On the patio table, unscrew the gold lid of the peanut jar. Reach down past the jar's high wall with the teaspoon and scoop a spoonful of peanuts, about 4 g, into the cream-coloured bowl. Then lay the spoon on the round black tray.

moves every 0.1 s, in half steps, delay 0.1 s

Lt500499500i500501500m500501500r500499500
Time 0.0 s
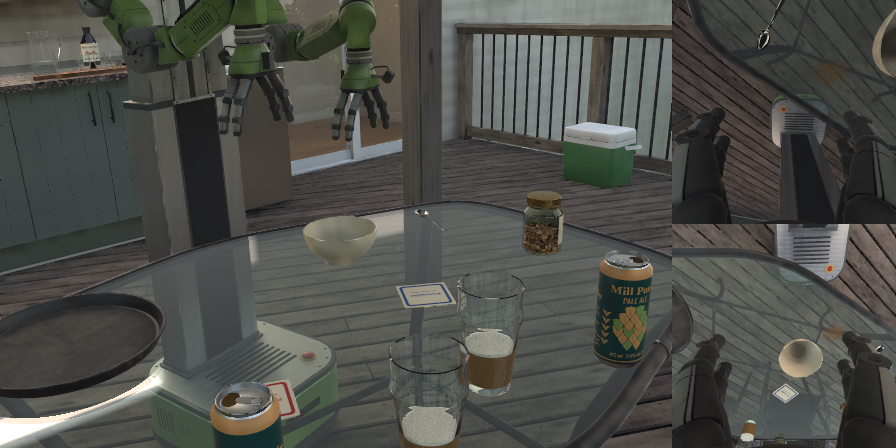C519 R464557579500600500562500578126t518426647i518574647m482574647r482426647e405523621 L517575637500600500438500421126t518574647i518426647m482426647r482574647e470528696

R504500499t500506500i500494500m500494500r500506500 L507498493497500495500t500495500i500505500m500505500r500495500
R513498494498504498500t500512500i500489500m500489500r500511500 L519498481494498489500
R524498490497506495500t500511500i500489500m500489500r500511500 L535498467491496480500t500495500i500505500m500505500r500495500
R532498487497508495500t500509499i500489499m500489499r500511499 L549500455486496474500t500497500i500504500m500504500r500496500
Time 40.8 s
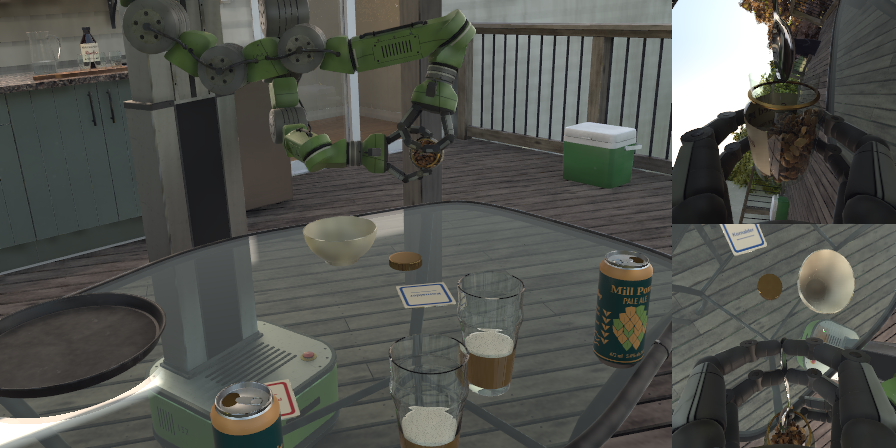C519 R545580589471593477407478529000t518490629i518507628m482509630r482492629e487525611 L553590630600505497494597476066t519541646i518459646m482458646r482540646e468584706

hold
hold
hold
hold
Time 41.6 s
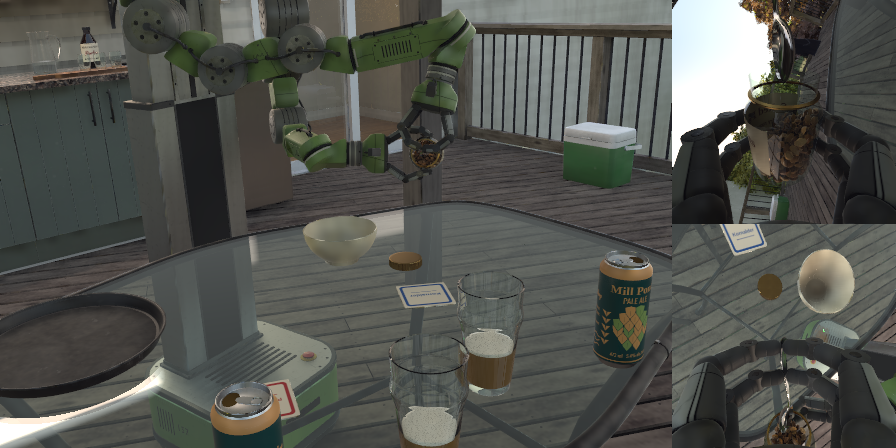C519 R545580589471593477407478529000t518490629i518507628m482509630r482492629e487525611 L553590630600505497494597476066t519541646i518459646m482458646r482540646e468584706

hold
hold
hold
hold
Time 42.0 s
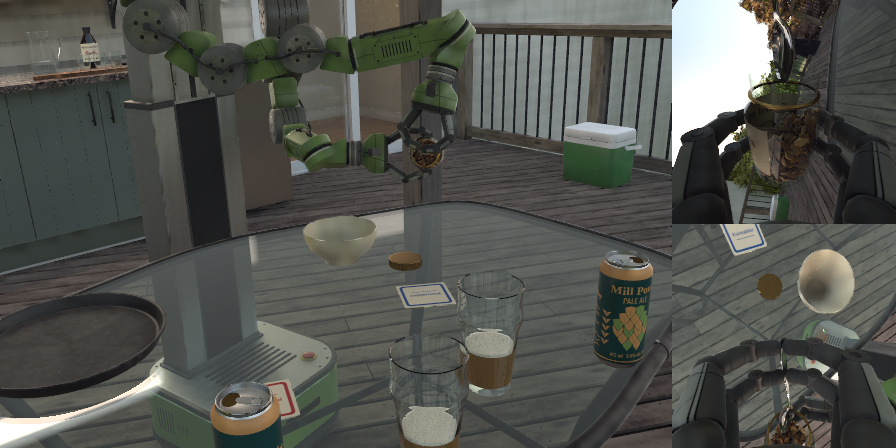C519 R545580589471593477407478529000t518490629i518507628m482509630r482492629e487525611 L553590630600505497494597476066t519541646i518459646m482458646r482540646e468584706

hold
hold
hold
hold
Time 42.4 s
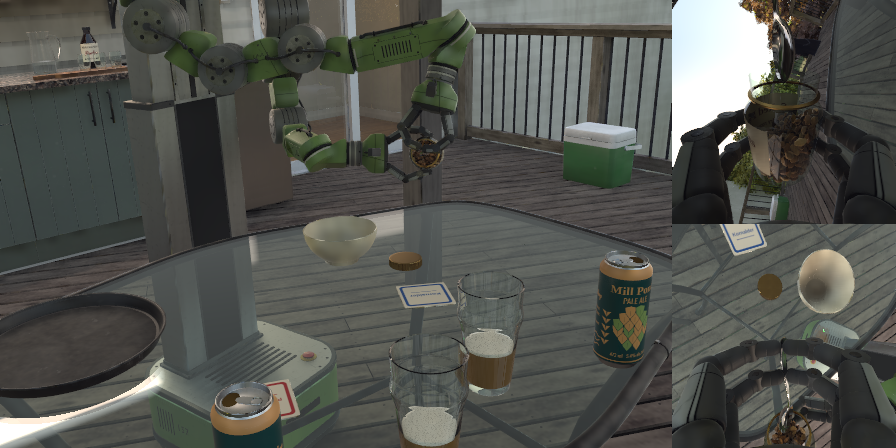C519 R545580589471593477407478529000t518490629i518507628m482509630r482492629e487525611 L553590630600505497494597476066t519541646i518459646m482458646r482540646e468584706

hold
hold
hold
hold
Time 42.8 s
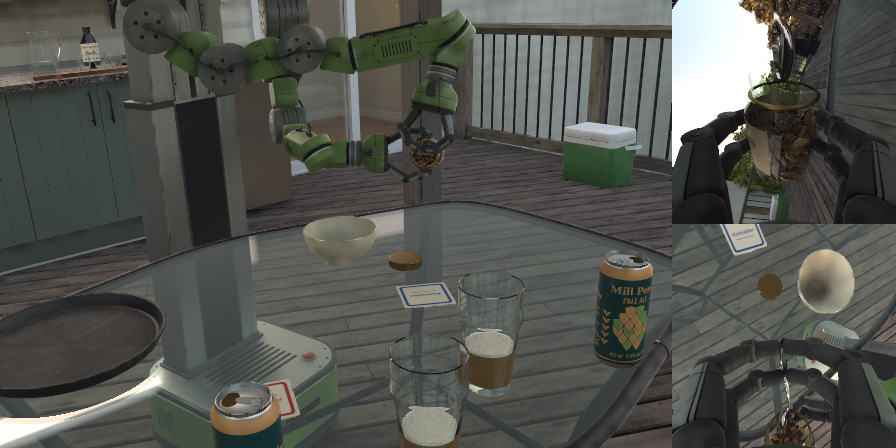C519 R545580589471593477407478529000t518490629i518507628m482509630r482492629e487525611 L553590630600505497494597476066t519541646i518459646m482458646r482540646e468584706

hold
hold
hold
hold
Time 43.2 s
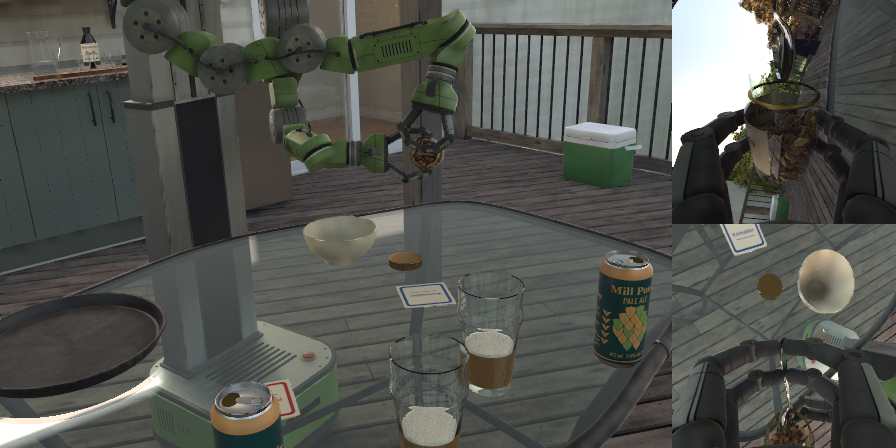C519 R545580589471593477407478529000t518490629i518507628m482509630r482492629e487525611 L553590630600505497494597476066t519541646i518459646m482458646r482540646e468584706

hold
hold
hold
hold
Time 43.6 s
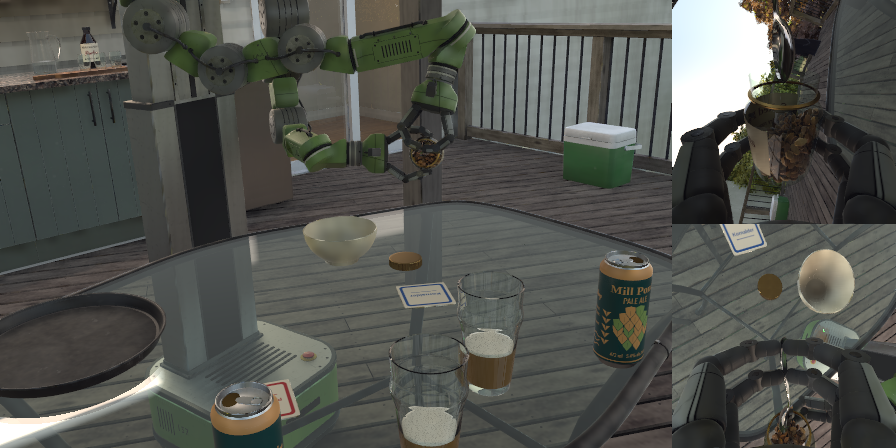C519 R545580589471593477407478529000t518490629i518507628m482509630r482492629e487525611 L553590630600505497494597476066t519541646i518459646m482458646r482540646e468584706

hold
hold
hold
hold
